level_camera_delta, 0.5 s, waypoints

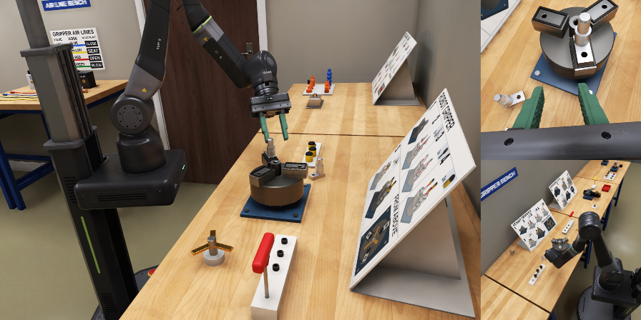R 70 362 940, 11 76 -64, -99 1 -16, 42. Base. Camera 495, -3 41 91, 100 8 0

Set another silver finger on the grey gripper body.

R619544520503513501500 B500500500
